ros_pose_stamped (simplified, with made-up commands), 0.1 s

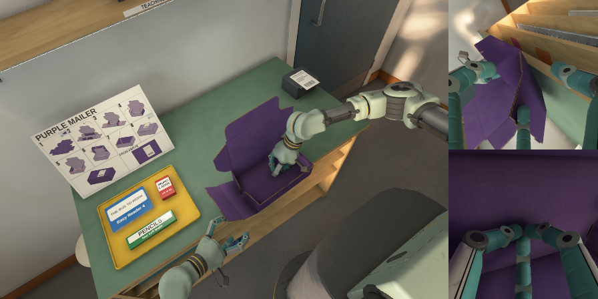R 500 -28 840, 6 35 -94, 44 83 33, 5, tips 0 -10 146, 9 5 146, -9 5 146. L 386 235 880, 25 -85 -46, -11 45 -89, 74, tips 0 45 146, 39 -22 146, -39 -22 146. Base. Camera 158 291 1670, 54 -21 -82, -53 -84 -13
right_pose: {position: {x: 0.4998, y: -0.0281, z: 0.8402}, orientation: {x: -0.230, y: -0.957, z: -0.178, w: 0.012}}
right_gripper: {position: 0.0051}
right_thumb: {thumb_x: 0.0000, thumb_y: -0.0102, thumb_z: 0.1460}
right_index: {index_x: 0.0094, index_y: 0.0055, index_z: 0.1462}
right_middle: {middle_x: -0.0092, middle_y: 0.0053, middle_z: 0.1464}
left_pose: {position: {x: 0.3861, y: 0.2348, z: 0.8803}, orientation: {x: -0.113, y: 0.847, z: -0.513, w: 0.081}}
left_gripper: {position: 0.0738}
left_thumb: {thumb_x: 0.0000, thumb_y: 0.0450, thumb_z: 0.1464}
left_index: {index_x: 0.0386, index_y: -0.0222, index_z: 0.1462}
left_middle: {middle_x: -0.0393, middle_y: -0.0221, middle_z: 0.1464}
base: {forward: 0.0000, left: 0.0000, turn_left: 0.000}

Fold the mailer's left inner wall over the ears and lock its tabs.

right_pose: {position: {x: 0.4983, y: -0.0296, z: 0.8322}, orientation: {x: -0.230, y: -0.957, z: -0.175, w: 0.015}}
right_gripper: {position: 0.0164}
right_thumb: {thumb_x: 0.0000, thumb_y: -0.0267, thumb_z: 0.1519}
right_index: {index_x: 0.0096, index_y: 0.0056, index_z: 0.1463}
right_middle: {middle_x: -0.0094, middle_y: 0.0054, middle_z: 0.1465}
left_pose: {position: {x: 0.3870, y: 0.2337, z: 0.8819}, orientation: {x: -0.106, y: 0.848, z: -0.514, w: 0.076}}
left_gripper: {position: 0.0744}
left_thumb: {thumb_x: 0.0000, thumb_y: 0.0454, thumb_z: 0.1464}
left_index: {index_x: 0.0390, index_y: -0.0223, index_z: 0.1463}
left_middle: {middle_x: -0.0386, middle_y: -0.0242, middle_z: 0.1473}
base: {forward: 0.0000, left: -0.0001, turn_left: 0.000}
